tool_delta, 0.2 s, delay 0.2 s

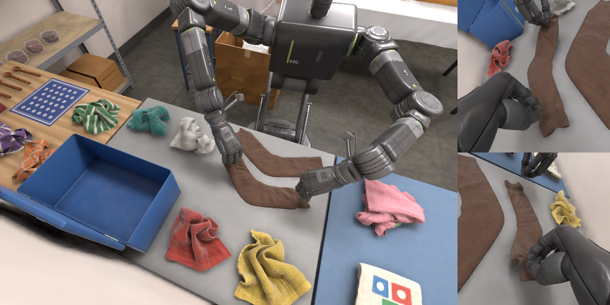R 12 654 410, 0 100 0, 57 0 -82, 0, tips 16 44 122, 21 57 126, 4 55 124, -13 52 122, -27 54 109. L 250 652 281, 0 100 0, 100 0 1, 0, tips 14 -41 125, 21 -52 126, 4 -52 126, -12 -50 122, -27 -52 109. Base. Camera 1514, 0 84 54, 100 0 0

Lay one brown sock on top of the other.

R507497483500500500500t501514494i499487495m500497499r500500500l500499500 L506504484500500500501t501494498i500504499m500501499r500499500l500499500 B500500500
